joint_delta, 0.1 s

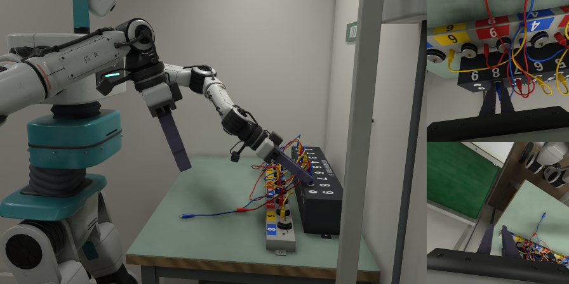R joints 60 75 -41 132 87 -93 33, 396 -288 1030, 32 12 -94, -34 94 0, 22. L joints 82 15 -106 80 27 -61 92, 686 49 900, 80 0 -60, 0 100 0, 11. Torso joints 377. Base. Camera 551 -1053 1251, -12 97 -22, 99 12 1

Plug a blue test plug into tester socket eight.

R497496496496494501498500 L488492484479507520506489 T502 B500500500
